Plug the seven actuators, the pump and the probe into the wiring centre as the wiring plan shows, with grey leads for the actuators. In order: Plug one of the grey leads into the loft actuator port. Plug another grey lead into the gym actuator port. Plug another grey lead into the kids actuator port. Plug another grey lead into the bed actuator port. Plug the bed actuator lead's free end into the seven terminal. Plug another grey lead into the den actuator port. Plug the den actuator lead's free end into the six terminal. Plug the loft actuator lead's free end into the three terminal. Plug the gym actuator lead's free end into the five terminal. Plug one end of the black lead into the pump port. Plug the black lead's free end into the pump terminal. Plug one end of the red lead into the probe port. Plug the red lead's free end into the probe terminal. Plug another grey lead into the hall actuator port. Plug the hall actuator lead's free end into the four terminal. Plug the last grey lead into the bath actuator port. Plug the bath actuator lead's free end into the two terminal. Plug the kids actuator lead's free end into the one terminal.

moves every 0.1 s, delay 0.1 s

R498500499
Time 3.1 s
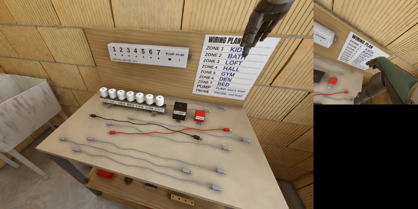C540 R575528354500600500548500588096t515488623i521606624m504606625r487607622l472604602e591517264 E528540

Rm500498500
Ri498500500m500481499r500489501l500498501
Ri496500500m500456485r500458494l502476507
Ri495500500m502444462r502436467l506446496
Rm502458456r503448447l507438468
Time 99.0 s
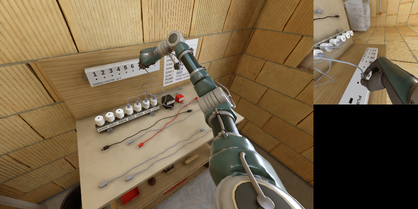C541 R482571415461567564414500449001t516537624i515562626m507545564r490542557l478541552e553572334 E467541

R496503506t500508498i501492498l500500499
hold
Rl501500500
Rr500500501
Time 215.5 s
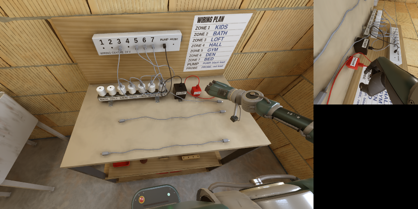C552 R583622373521552583404494528017t515524624i515569626m506543574r490540566l478539560e623565257 E491552

R514500506498512500500
R514499507498510500500
R512501507498509500500
R511500508498508500500
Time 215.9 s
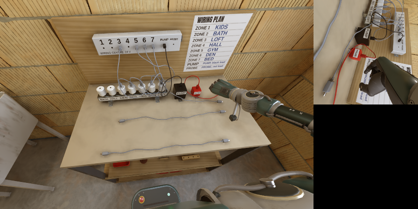C552 R589622375532554578409494541017t515524624i515569626m506543574r490540566l478539560e623561259 E491552

R512501510498509501500
R518501519498512501500
R524502528496515501500
R527501536495516502500
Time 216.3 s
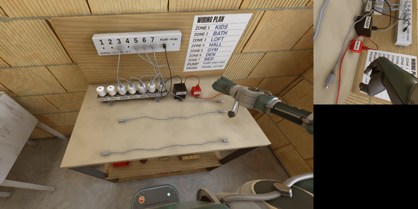C552 R598623383545558569418495558017t515524624i515569626m506543574r490540566l478539560e621564265 E491552

R529500539495516502500
R529500540496515501500
R528500541496514501500
R527501542496512502500
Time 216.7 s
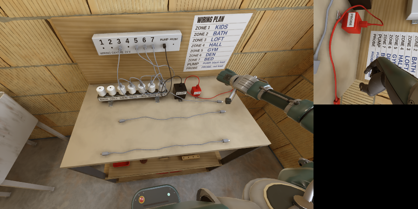C552 R612624400556563553433497574017t515524624i515569626m506543574r490540566l478539560e614569279 E491552

R526500540496511502500
R521499533497509501500
R515499524498506500500
R508499512499503500500
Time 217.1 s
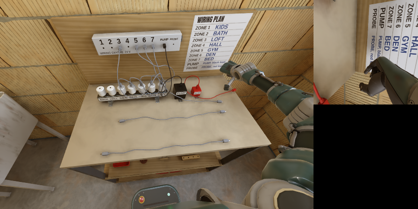C552 R621624414561567542443500582017t515524624i515569626m506544574r490540566l478539560e603570294 E491552

hold
hold
hold
hold
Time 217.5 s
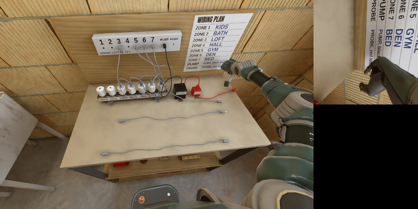C552 R622624415561567542444500583017t515524624i515569626m506543574r490540566l478539560e602570296 E491552

hold
R497499497
R496499497
hold
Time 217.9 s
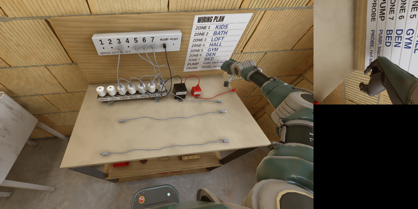C552 R622625415561567542444500583017t515524624i515569626m506543574r490540566l478539560e602570296 E491552

hold
R498499497
hold
R501501490500503500500
R505504479500506499500
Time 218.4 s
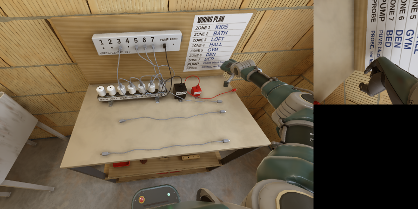C552 R622625415562567542444500583017t515524624i515569626m506544574r490540566l478539560e603571295 E491552

R509507467501508498500
R511509460501510498500
R512511459501511499500
R511514462501511499500
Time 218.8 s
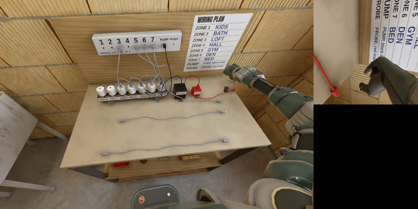C552 R626628401568565534455500589017t515524624i515569626m506544574r490540566l478539560e611571283 E491552

R508518471501508499500
R503523484
R500520494500502500500
R499511499
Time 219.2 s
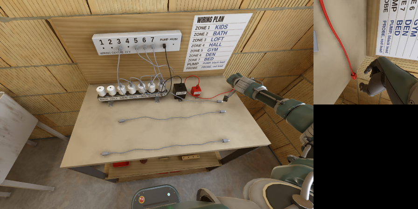C552 R629637391571565528463500593017t515524624i515569626m506544574r490540566l478539560e613574279 E491552

hold
hold
hold
hold
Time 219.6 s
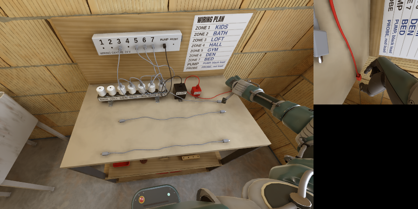C552 R630638391571565528464500593017t515524624i515569626m506544574r490540566l478539560e613575279 E491552

hold
R500498500
hold
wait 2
R499505498500500501500t500504500i500495500
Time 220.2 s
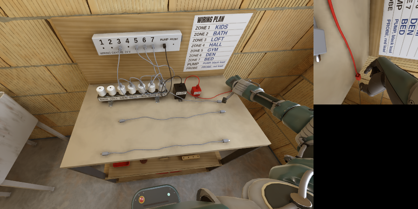C552 R630638392571565528464500593017t515524624i515569626m506544574r490540566l478539560e613574280 E491552

R499511497499499501500
R499511497499499501500t500504500i500494500
R499507498t500504500i500494500
R499503499i500494500
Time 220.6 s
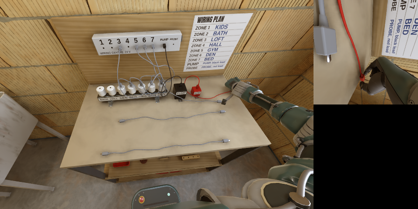C552 R630642391570566528463500593009t515529624i515563626m506544574r490540566l478539560e612576280 E491552

Rt500503500i500494500
Rt500503500i501494500
Rt500504500i501494500
Rt500501500i500497499
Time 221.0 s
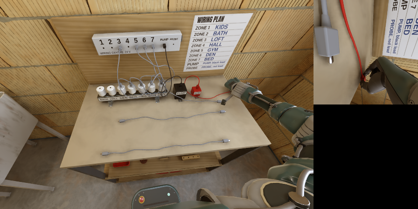C552 R630642391570566528463500593004t515531624i516558626m506544574r490540566l478539560e612576280 E491552

Rt501507498i501491497m500500499r500500499l501500499
R500497498t502513496i503486494m500500497r500500497l501500497
R499485498t502517494i503484493
R498471499t502515495i503485494m500500497r500500497
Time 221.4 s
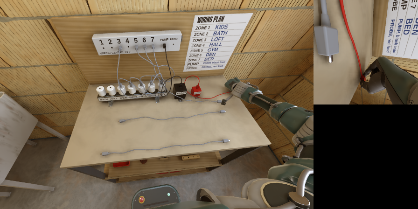C552 R630639391570566528463500593002t515532624i517556625m506544571r490540563l479539557e612575280 E491552

R493458498500498500500t502516495m500500497r500500497l501500498
R486452497500495500500t502515496m500500497l501500498
R473454496500490500500m500500497r500500497l500500498
R461461495500486501500m500500497r500500497l500500498
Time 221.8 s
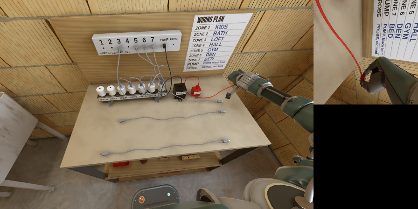C552 R624623391568566533456500590002t515533624i518556626m506544568r490540561l479539555e616567275 E491552

R454467495500484501500m500500497l500500498
R453470495500483500500m500500497r500501497l500501498
R453471495500482500500m500500497l500501498
R453470494500482500500
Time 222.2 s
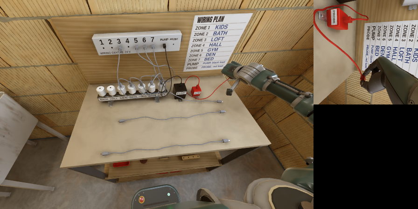C552 R602608390556566550433500574002t515533624i518556626m506544564r490541557l479540552e619563272 E491552

R453470494500483500500
R453470494500483500500m500501499r500501499l500501499
R452470495499482501500e499492505
R452470495499482501500
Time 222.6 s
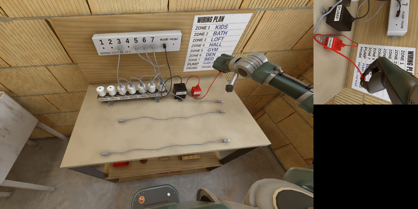C552 R582596388542566562417500555003t515533624i518556626m506545563r490542556l478541551e619560273 E491552

R453470495500482501500t503515495r499501499
R453471494500482500500
R453471495500482500500
R453470495500482500500
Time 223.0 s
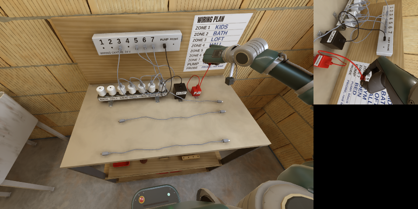C552 R565585387527566570406501535003t515533624i518556626m506545563r490542556l478541551e617559277 E491552

R454471495500483501500
R454470495500483501500
R453471495500482500500
R453470496500482500500
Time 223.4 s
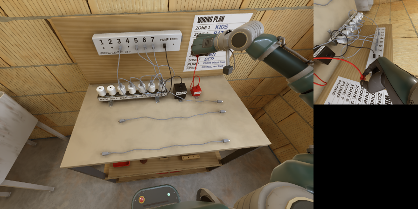C552 R545573386508566574401500511003t515533624i518556626m506545563r490542556l478541551e612558286 E491552

R454473499500483500500e480494528
R457476504500485500500t504514496i501485495r500501500e478494528
R467488515500489500500e475498529
R479500524500493501500e477503524
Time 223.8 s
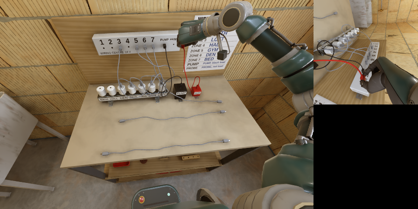C552 R527564390492567574401500488003t517533624i517556626m506545563r490543556l478541551e603556298 E491552

R489508527
R494509524500499500500
R497506513
R499501503
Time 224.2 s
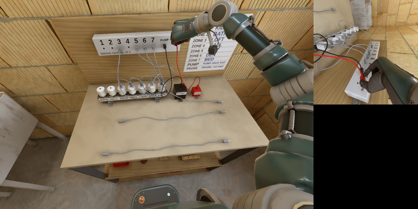C552 R525568398490567573401500486003t517533624i517556626m506545563r490543556l478541551e596558304 E491552

hold
hold
Rt501515495
R498502500
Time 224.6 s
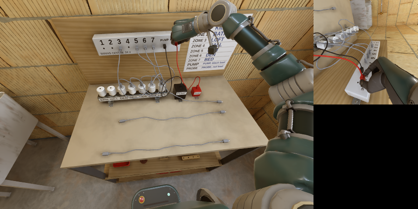C552 R525568398490567574401500487003t517533624i517556626m506545563r490543556l478541551e596558304 E491552

R499507501499498500500
R499513502499496500500
R500514502499496500500
R500512502499497500500
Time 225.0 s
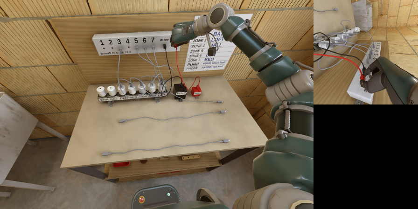C552 R525573399487568572402500482003t517533624i517556626m506545563r490543556l478541551e595560305 E491552

R499506502
R498502503
R498499504
R498498505
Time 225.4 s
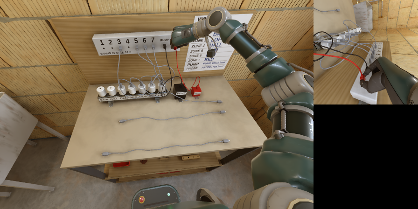C552 R525575402486568572402500481003t517533624i517556626m506545563r490543556l478541551e593561306 E491552

R499499506
R499500506
hold
hold
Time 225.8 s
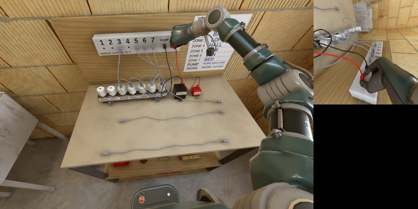C552 R525575404486568572402500481003t517533624i517557626m506545563r490543556l478541551e591561308 E491552

hold
R500500504t500517494i502482492
R500501508t501525490i504474487
R500501511i505473487
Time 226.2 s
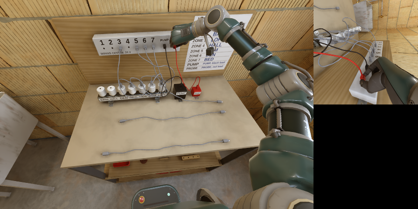C552 R525575405486568572402500481002t517534624i516556626m506545563r490543556l478541551e590561309 E491552

R500502512t501525489
R501502509t501525490
hold
hold
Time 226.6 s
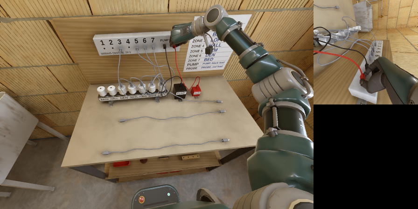C552 R525575408486569571402500480001t518534624i517557626m506545563r490543556l478541551e588562311 E491552

hold
R500501504t500513496i502485495
R500500500t500499500i500499500
R499500500i500501500
R499500500t500498500i500501500
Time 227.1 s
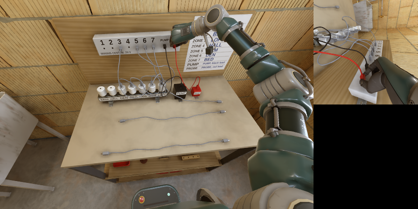C552 R525575407486568572402500481004t519533624i516559627m506545563r490543556l478541551e589561309 E491552

Rt500498500i500501499
Rt500498500i500502499
Rt498494500i499507499m500499504r500498503l500500502
Rt498496500r500497504l500499503
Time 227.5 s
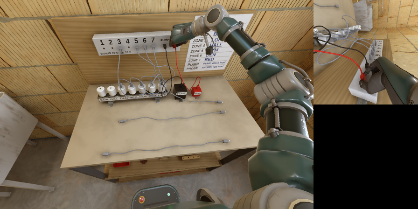C552 R525575406486568572402500481008t518530624i516561626m506545564r490543557l478541551e590561309 E491552

Rt498498501i499504500m500499508r500498506l501497504
Rt498501500m500500505l501498505
Rm500501504l500500503
Rm500500502r500500502l500500503
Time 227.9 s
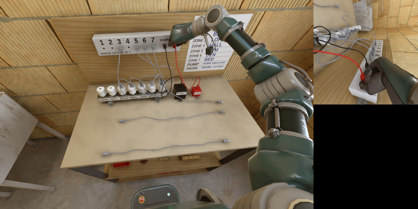C552 R525575406486568572402500481011t516529624i515566626m506544571r490540563l478540557e590561309 E491552

Rm500500502r500500502
Rm500500502r500500502l501499502
Rm500500502r500500502
Rm500500502r500500502
R500496491t499496501i499504500
R501488480e514495490
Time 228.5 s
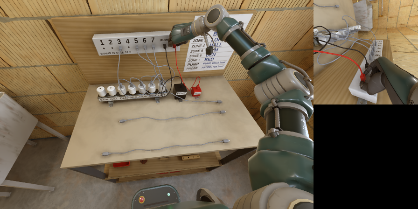C552 R525575406486568572402500481011t516529624i515566626m506544574r490540566l479539559e590561308 E491552

R500483468498501501500t500496500i500503500e520493485
R496483460495504503500e522493482
R489489458492507505500e519493484
R483495460490510507500
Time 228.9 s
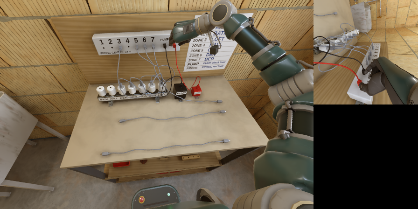C552 R524568393487571569401496485017t515524624i515569626m507544574r490540566l479539559e599557301 E491552

R479500462488512508500
R478502463488512508500
R479503463488512509500
R479506464488512509500
